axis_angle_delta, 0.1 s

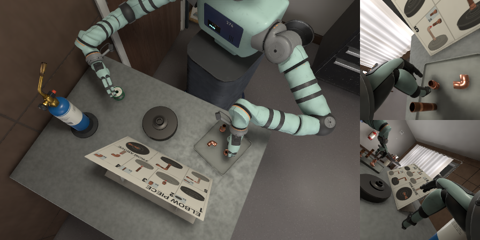R 576 -173 165, 22 53 -82, 33 75 57, 81, tips 13 -10 103, 18 89 104, 3 90 105. L 425 332 78, 0 0 -100, -77 -63 0, 18, tips 13 -18 104, 13 -60 105, 5 -37 62. Base. Camera 689 314 979, -23 -22 -95, -68 74 -1

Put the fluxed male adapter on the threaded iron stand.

right position: 0.0 0.0 0.0; thumb: 0.0 0.0 0.0; index: 0.0 0.0 0.0; middle: 0.0 0.0 0.0
left position: 0.1 -0.1 -2.1; rotation: 0.02 -0.05 -1.00 1.0; gripper: 2.2; thumb: -0.1 0.3 0.0; index: 0.0 -0.3 0.0; middle: 0.0 0.0 0.0
base: 0.0 0.0 0.0
